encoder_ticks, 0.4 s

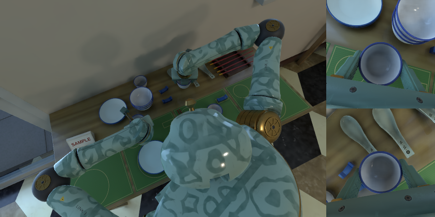R joints 145 56 -125 126 116 -98 140, 510 -294 94, 21 -21 -95, -70 -72 0, 72. L joints 116 20 -96 126 -153 101 63, 508 8 82, 53 -16 -83, -27 -96 2, 72. Torso joints 135. Base. Camera 181 72 784, 38 -24 -89, -68 -73 -9
3698,2689,630,3484,3366,938,3640,72,3367,2279,950,3483,303,3194,2765,72,135,0,0,2048

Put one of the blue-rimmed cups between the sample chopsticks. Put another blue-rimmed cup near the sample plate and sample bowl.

3699,2689,630,3485,3366,938,3641,62,3367,2280,950,3485,302,3195,2766,62,135,-41,-30,1940
